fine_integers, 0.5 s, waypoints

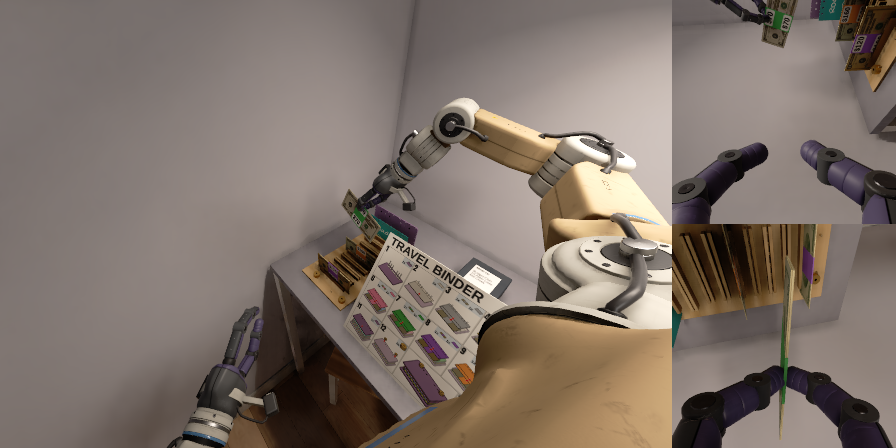R 462 -483 267, 52 18 -84, 7 97 25, 0, tips 0 -6 145, 0 6 146. L 370 -107 230, 66 -75 0, 0 0 -100, 24, tips 0 21 146, 0 -20 146. Base. Head -40 39. Camera 80 -59 669, 59 -50 -63, -65 -76 0
46192,-48268,26722,1799,25844,3032,0,0,-571,14453,0,594,14557,37043,-10693,23018,-6718,18055,-18040,2408,0,2084,14596,0,-1984,14628,0,0,0,-7013,6811

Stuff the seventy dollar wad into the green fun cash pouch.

41721,-40540,32968,5757,22447,9291,48,0,2227,12557,0,-3507,11237,36991,-10604,23048,-6735,18052,-18030,2422,0,2158,14548,0,-1994,14623,9,1,1,-6991,6810
